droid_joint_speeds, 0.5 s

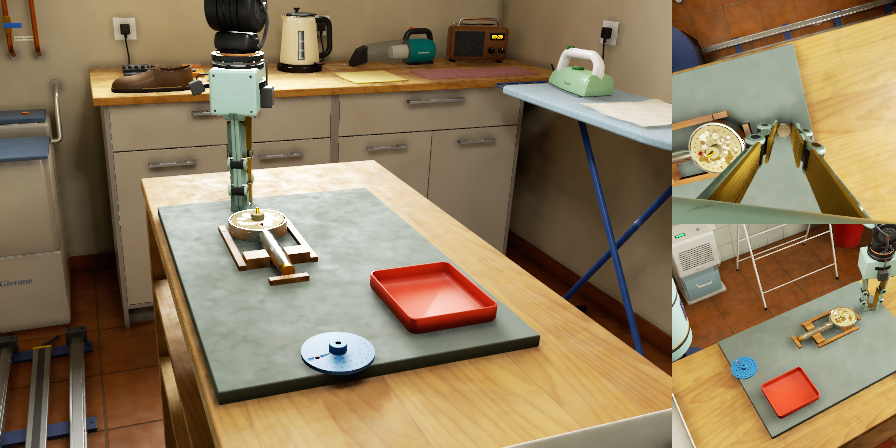R joints 35 48 89 0 43 -102, 745 -493 44, 0 0 -100, 93 -38 0, 28. Torso joints 114. Camera -480 -229 483, 87 -32 -37, -34 -94 2

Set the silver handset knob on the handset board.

[0.00, 0.00, 0.00, 0.00, 0.00, 0.00, 0.72, 0.000]
